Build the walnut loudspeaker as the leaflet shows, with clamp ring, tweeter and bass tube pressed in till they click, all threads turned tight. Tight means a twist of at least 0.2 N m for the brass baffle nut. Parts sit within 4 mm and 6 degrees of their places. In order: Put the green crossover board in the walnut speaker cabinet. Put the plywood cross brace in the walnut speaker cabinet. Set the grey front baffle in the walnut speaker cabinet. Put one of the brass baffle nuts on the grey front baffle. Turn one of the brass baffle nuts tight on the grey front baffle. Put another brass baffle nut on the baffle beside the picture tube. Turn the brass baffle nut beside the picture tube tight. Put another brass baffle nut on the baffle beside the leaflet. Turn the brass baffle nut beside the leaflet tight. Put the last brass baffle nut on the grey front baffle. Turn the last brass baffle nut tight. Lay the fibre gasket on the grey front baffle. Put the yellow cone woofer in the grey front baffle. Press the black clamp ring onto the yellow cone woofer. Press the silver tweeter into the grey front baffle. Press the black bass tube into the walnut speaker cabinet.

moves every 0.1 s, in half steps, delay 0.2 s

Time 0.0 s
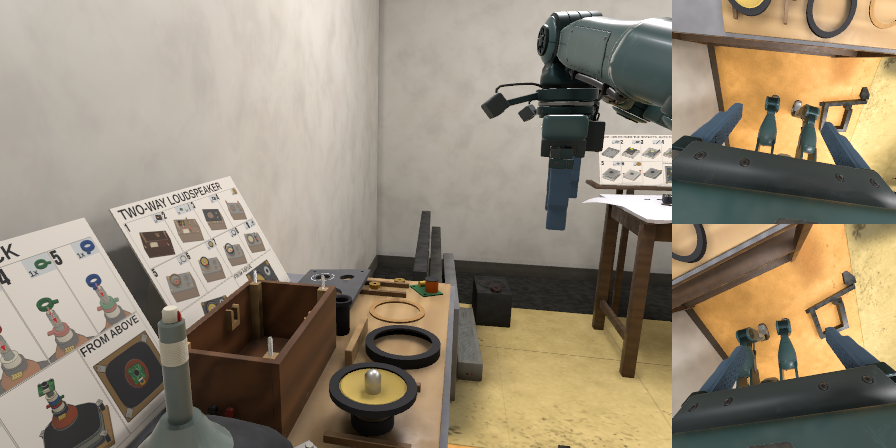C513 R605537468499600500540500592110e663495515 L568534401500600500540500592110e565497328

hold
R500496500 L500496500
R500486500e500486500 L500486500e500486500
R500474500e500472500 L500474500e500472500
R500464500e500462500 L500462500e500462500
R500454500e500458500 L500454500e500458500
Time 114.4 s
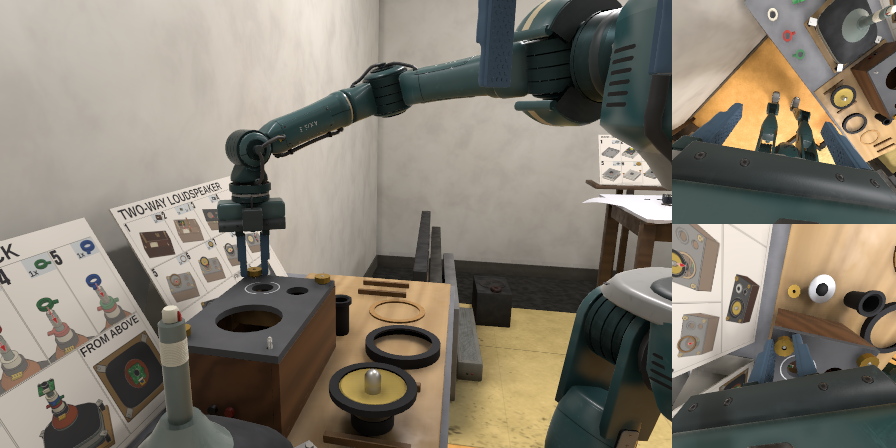C513 R461569451499600501600501498025e523490485 L530496320500600500463500593110e579459266

R500502500499618498500
R497502499499618498500
R497502499500618500500
R497502499500618500500e496496497
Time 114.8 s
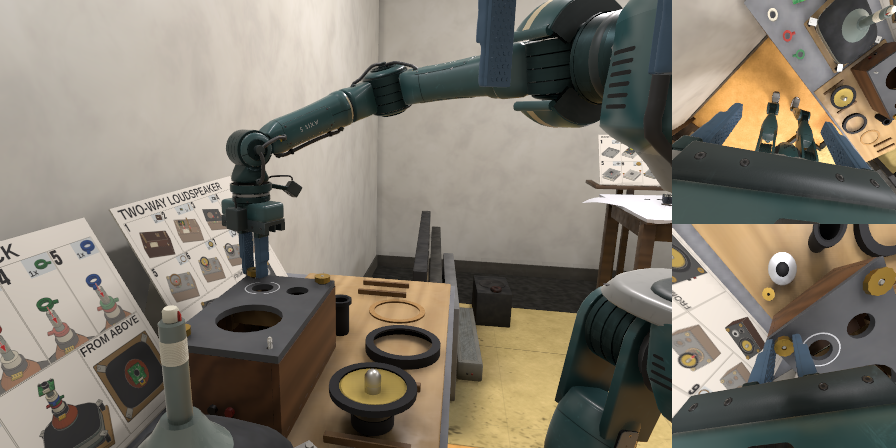C513 R462569451500600501561501421025e524490485 L530496320500600500463500593110e579459266

R497502499500618500500
R498502501500618500500
R498502501500620500500
R498502501500618500500
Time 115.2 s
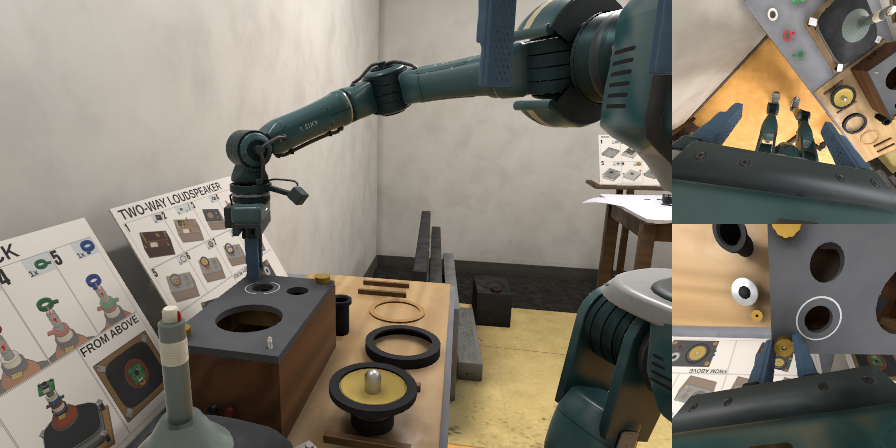C513 R462569450500600501476501403025e523490485 L530496320500600500463500593110e579459266

R498502501500618500500
R498502501500618500500
R498502501500618500500e496496497
R498502501499620498500
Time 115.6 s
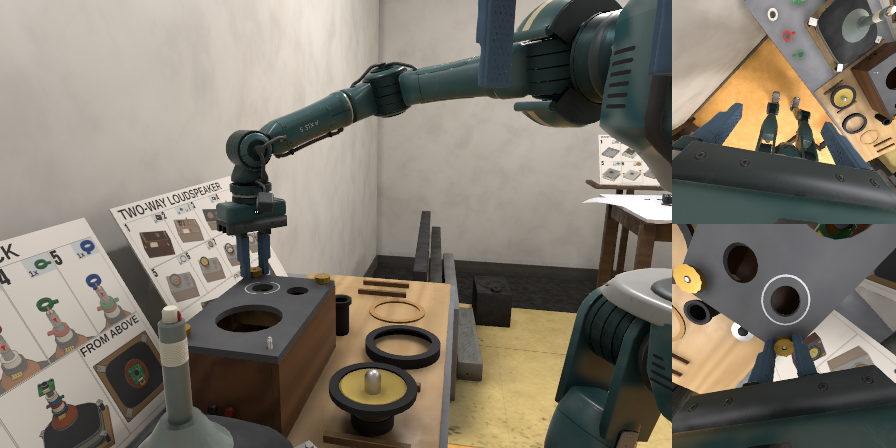C513 R462569450499600501409500458025e524490485 L530496320500600500463500593110e579459266

R498502501499618498500
R498502501500618500500
R498502501500608500500
R498502501499568498500
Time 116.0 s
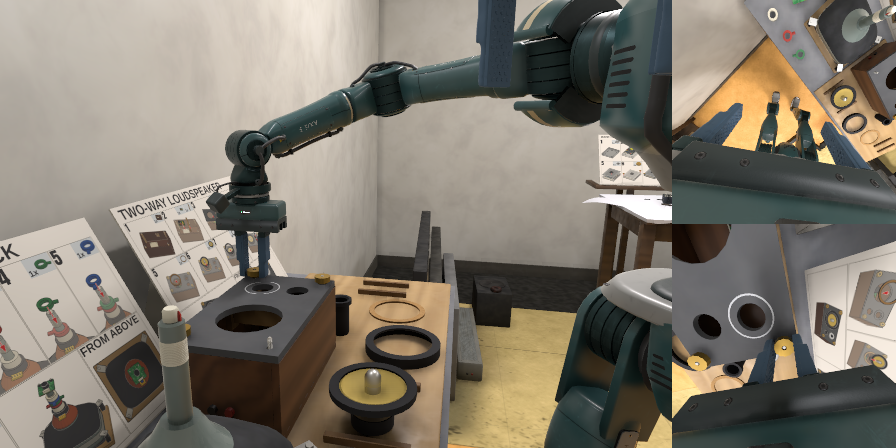C513 R461569450499600501411499545025e523490485 L530496320500600500463500593110e579459266

hold
hold
R500502500500500500500
hold
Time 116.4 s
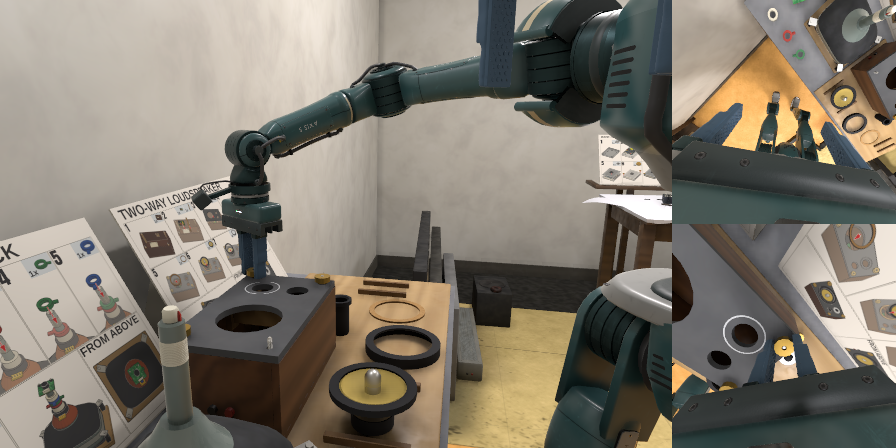C513 R461569450499600501429499570025e523490485 L530496320500600500463500593110e579459266

hold
R500502500500498500510
R500502500500498500508
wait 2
R500498500500492500500
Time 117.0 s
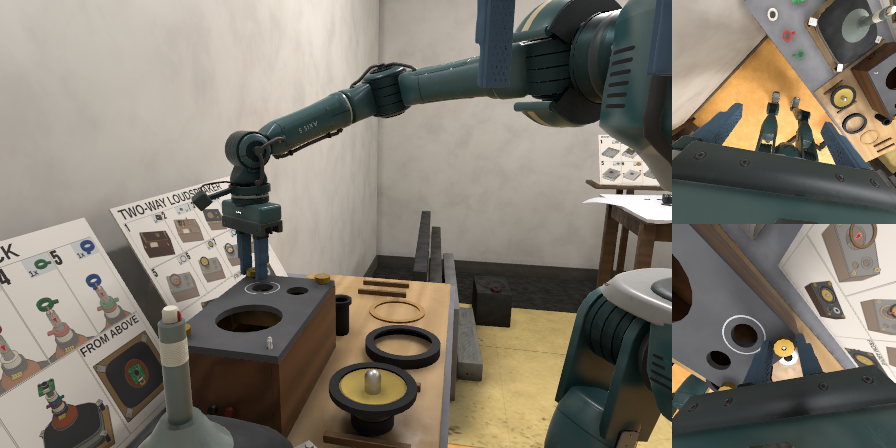C513 R461570450499600501428499569033e523490485 L529496320500600500463500593110e579459266

R500500500500454500500
R501500502500412500500e500494500
R501500502500392500500
R498498501500388500500
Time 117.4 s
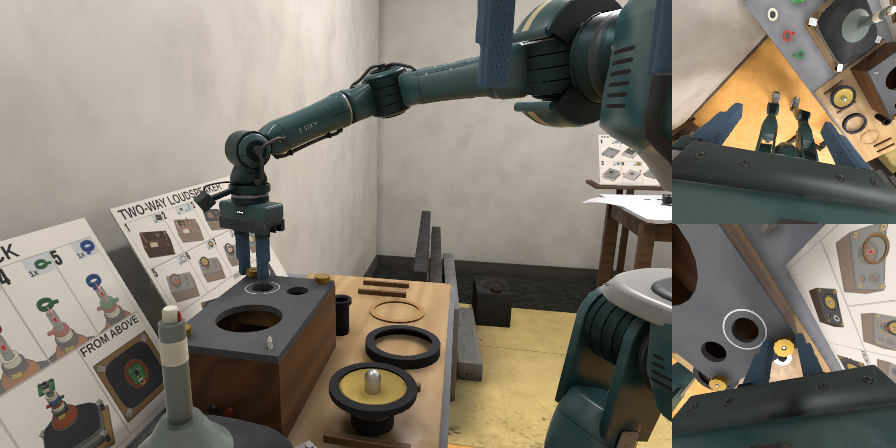C513 R461570450500600501409499541033e523490485 L529496320500600500463500593110e579459266

R500502500500388500500
R500500500500388500500
R500500500500388500500
R500500500500388500500e500494500
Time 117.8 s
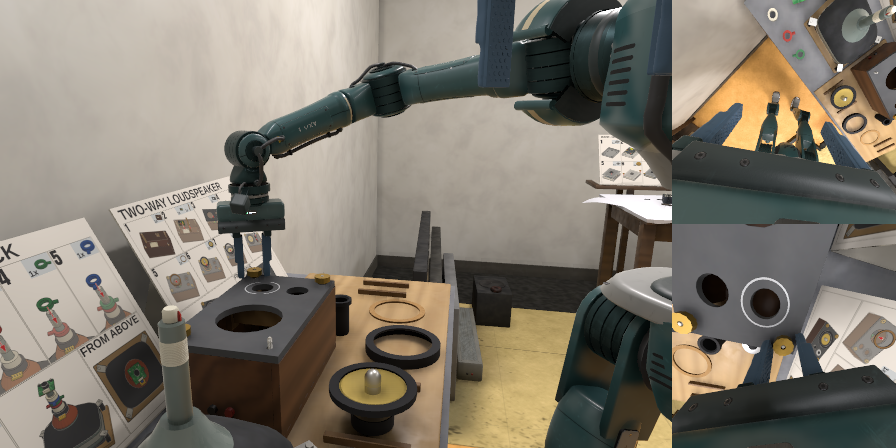C513 R461570451500600501414501449033e523490485 L529496320500600500463500593110e579458266

R500500500498388501500
R500498500498388501500
R500500500500388500500
R500500500501388502500
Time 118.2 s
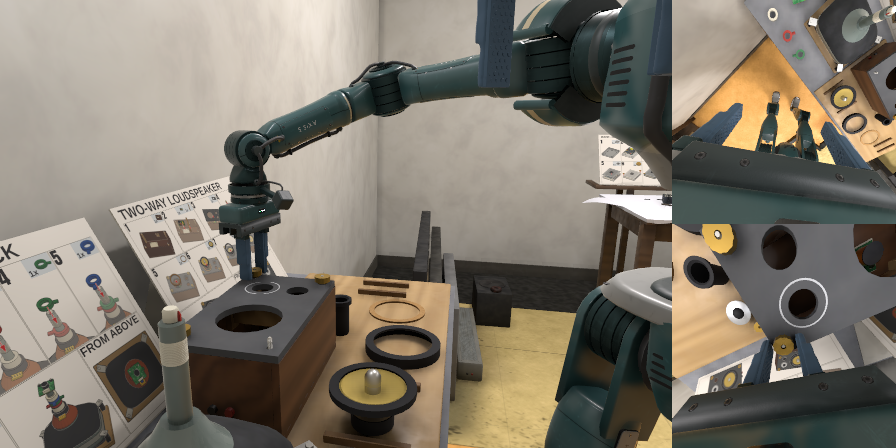C513 R461569451500600501472501404033e523490485 L529496320500600500463500593110e579459266

R500500500500388500500
R500500500500390500500
R500500500498388501500e497494499
R500500500498388501500
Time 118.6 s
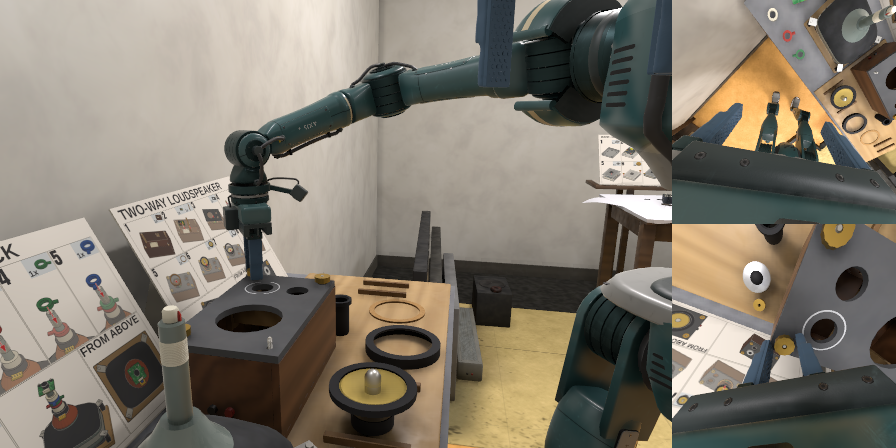C513 R461570450500600501562501421033e523490485 L529496320500600500463500593110e579459266

R500500500500388500500
R500500500500388500500
R500500500500390500500
R500500500500388500500
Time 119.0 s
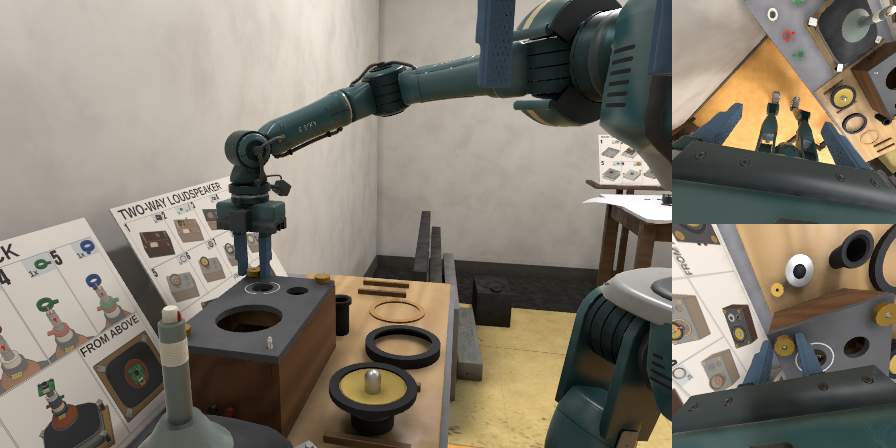C513 R461569450500600501600500495033e523490485 L529496320500600500463500593110e579459266

R500500500500388500500
R500500500500388500500e500494500
R500500500500390500500
R500500500498396501467
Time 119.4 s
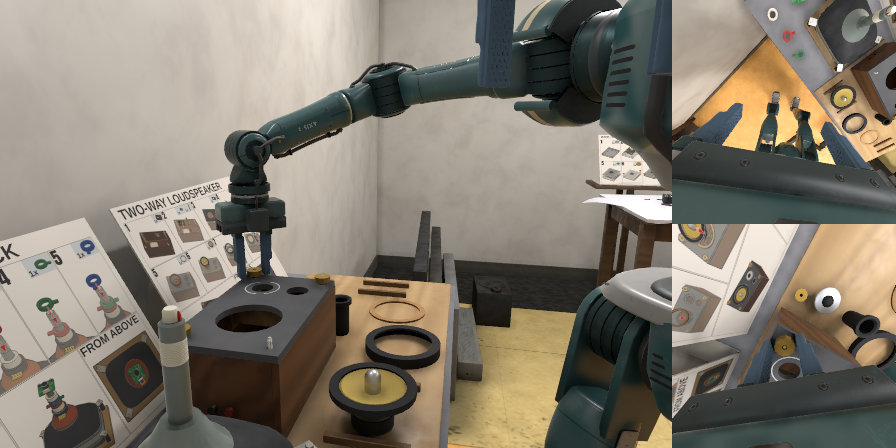C513 R461570451500600501577499564033e523490485 L529496320500600500463500593110e579459266

R500502500500436500500
R500500500500478500500
hold
R500500500500508500500
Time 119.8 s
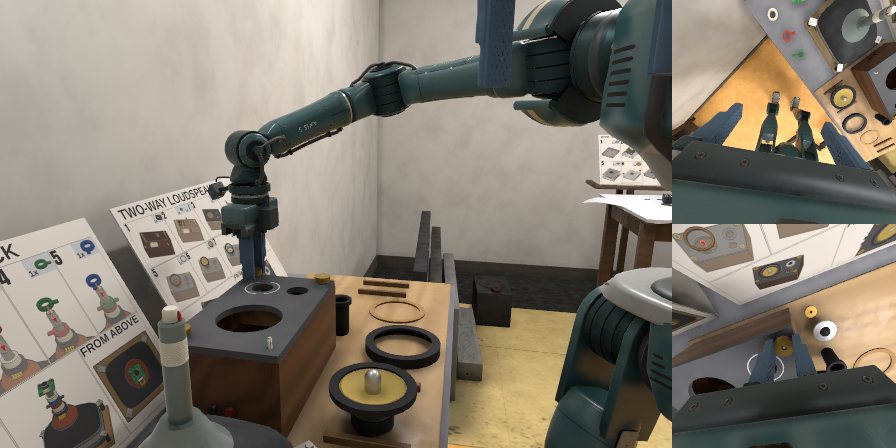C513 R461570451500600501537499593023e523490485 L529496320500600500463500593110e579459266

R500500500500546500500
R500500500500590500500
R500500500500610500500
R500500500500610500500e500496500
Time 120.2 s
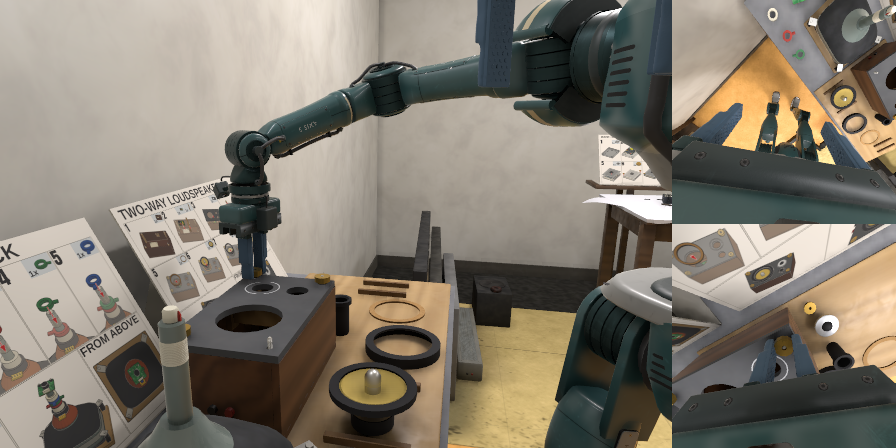C513 R461570451500600501567499574023e523490485 L529496320500600500463500593110e579459266

R500500500500612500500
R499500498500612500500
R499500498499612498500
R499500498499612498500
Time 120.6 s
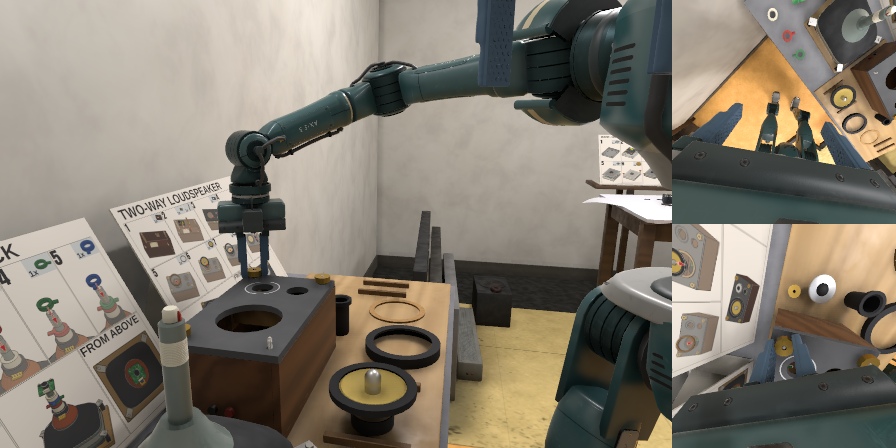C513 R461570451499600501600501500023e523490485 L530496320500600500463500593110e579458266

R497500499500614500500
R497500499500614500500e500494500
R497500499500610500500
R497500499500612500500
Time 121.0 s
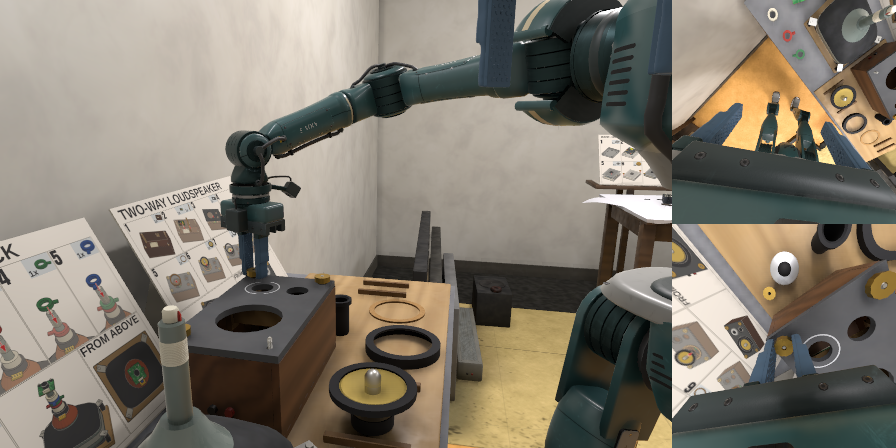C513 R462570451500600501565501424023e523490485 L530496320500600500463500593110e579459266

R497500499500612500500
R497500499500612500500
R498500501500612500500
R498500501500612500500e494496496
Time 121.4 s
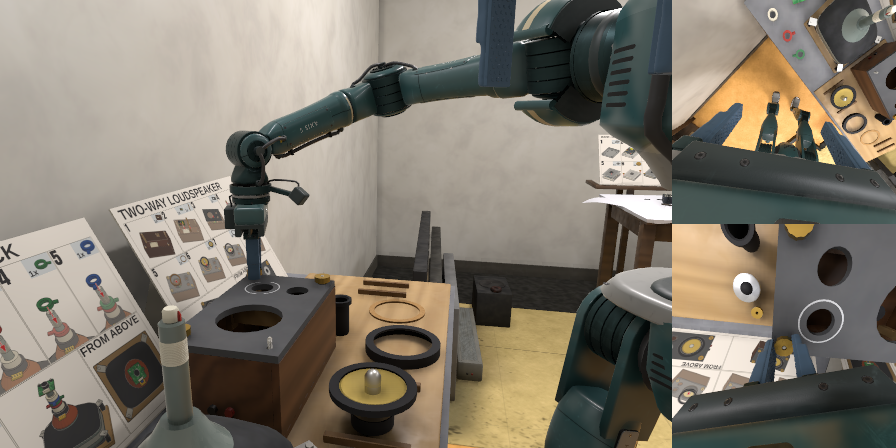C513 R462570450499600501476501403023e523490485 L530496320500600500463500593110e579459266

R496500502499612498500
R496500502499610498500
R498500501500610500500
R498500501502614499500
